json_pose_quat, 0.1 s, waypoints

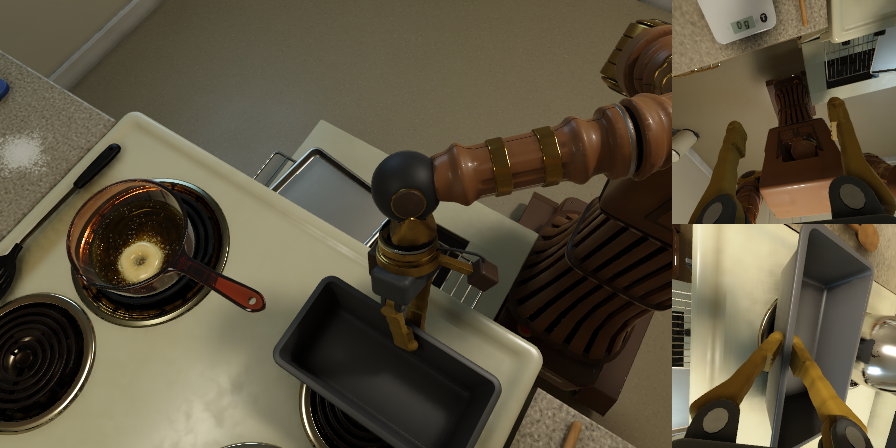R 575 -338 410, 42 35 -84, 91 -11 40, 3. L 433 -17 609, 0 0 -100, 0 -100 0, 100. Camera 711 -332 1019, -32 -25 -92, -55 84 -3
{"right": {"position": [0.575, -0.338, 0.410], "rotation": [0.019, 0.690, 0.665, 0.285], "gripper": 0.003}, "left": {"position": [0.433, -0.017, 0.609], "rotation": [0.002, -1.000, 0.000, 0.002], "gripper": 0.100}}

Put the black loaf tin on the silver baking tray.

{"right": {"position": [0.576, -0.338, 0.416], "rotation": [0.020, 0.686, 0.669, 0.286], "gripper": 0.000}, "left": {"rotation": [0.001, -1.000, 0.000, 0.001]}}
